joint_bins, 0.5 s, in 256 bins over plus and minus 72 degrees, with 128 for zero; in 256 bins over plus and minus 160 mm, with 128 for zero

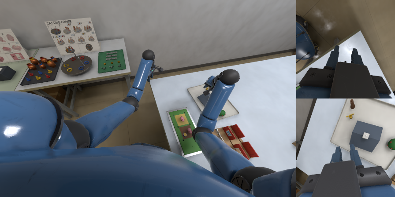R joints 9 26 113 1 -112 19, 605 -292 166, 45 -6 -89, -43 -89 -16, 26. L joints -8 39 81 0 -113 79, 653 131 106, 12 -2 -99, 94 -33 12, 36. Torso joints 545. Base. Camera 97 16 706, 51 12 -85, 23 -97 0

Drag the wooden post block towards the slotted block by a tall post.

155 141 105 137 127 179 70 128 128 128 128 128 128 99 128 128 128 128
